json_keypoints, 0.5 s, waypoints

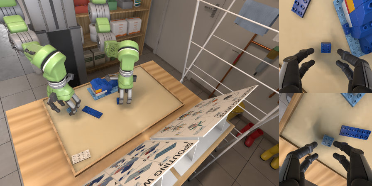R 457 -155 894, 0 0 -100, 74 67 0, 41, tips 18 -29 147, 18 29 147, -18 29 147, -18 -29 147. L 524 101 895, 0 -1 -100, -88 47 -1, 61, tips 18 38 147, 18 -38 147, -18 -39 147, -18 38 147. Base. Camera 921 -207 1448, -48 51 -71, 61 78 15
{"right": {"points": [456.8, -155.1, 1013.5, 434.5, -175.7, 893.5, 480.1, -134.8, 893.6], "thumb": [18.2, -28.7, 146.8], "index": [18.4, 28.6, 146.7], "middle": [-18.4, 28.6, 146.8], "ring": [-18.4, -28.8, 146.6]}, "left": {"points": [523.2, 102.1, 1014.6, 488.0, 120.4, 894.4, 559.3, 82.4, 894.8], "thumb": [18.1, 38.5, 146.6], "index": [18.4, -38.4, 146.9], "middle": [-18.4, -38.6, 146.6], "ring": [-18.4, 38.5, 146.8]}, "base": [0.0, 0.0, 0.000]}

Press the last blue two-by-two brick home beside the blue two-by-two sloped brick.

{"right": {"points": [457.0, -153.6, 1013.6, 433.2, -172.8, 893.5, 481.3, -134.7, 893.6], "thumb": [18.2, -28.0, 146.3], "index": [18.4, 28.9, 146.8], "middle": [-18.4, 29.0, 146.8], "ring": [-18.4, -29.3, 146.7]}, "left": {"points": [522.2, 102.1, 1003.3, 492.8, 117.2, 883.1, 552.5, 85.4, 883.6], "thumb": [18.1, 30.0, 146.6], "index": [18.4, -29.9, 146.9], "middle": [-18.4, -30.1, 146.6], "ring": [-18.4, 30.0, 146.8]}}
